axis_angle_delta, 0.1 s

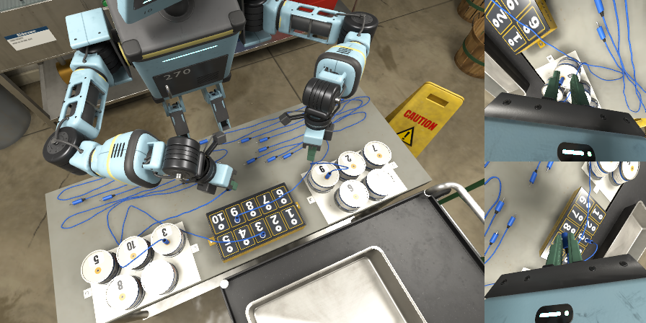R 561 -30 186, 11 42 -90, 63 67 39, 12. L 546 233 155, 25 -2 -97, -73 65 -20, 22. Base. Camera 825 -92 876, -41 15 -90, 37 93 -1

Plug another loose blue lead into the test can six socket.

right position: 2.8 3.4 0.1; rotation: -0.53 -0.58 0.62 13.0; gripper: 0.0
left position: -2.0 -1.6 -1.3; rotation: -0.77 0.41 0.48 14.5
base: 0.0 0.0 0.0
